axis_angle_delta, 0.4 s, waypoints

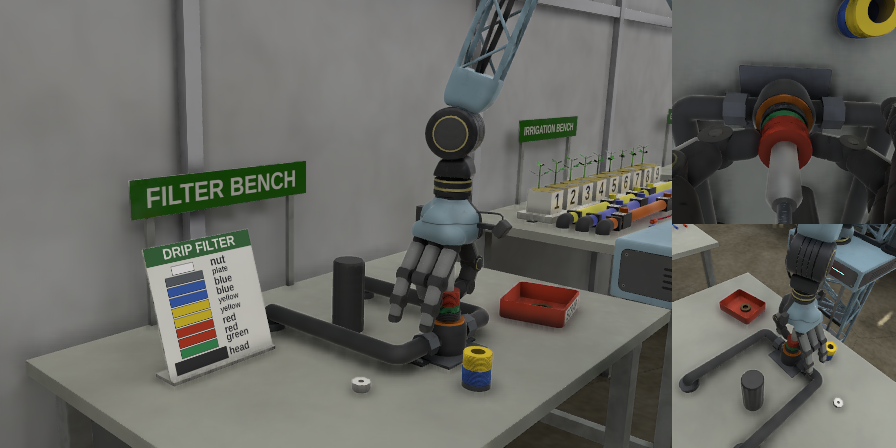R 441 231 88, 1 0 -100, -5 100 0, 36, tips 0 -30 157, 30 96 176, 0 29 159, -30 95 177. Camera -202 1107 448, 70 -68 -21, -69 -72 1

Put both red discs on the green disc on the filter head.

position: 0.0 0.0 -0.1; rotation: 0.21 -0.12 0.97 0.1; gripper: 3.6; thumb: 0.0 -0.1 0.0; index: 0.0 0.0 0.0; middle: 0.0 0.0 0.1; ring: 0.0 0.0 0.0
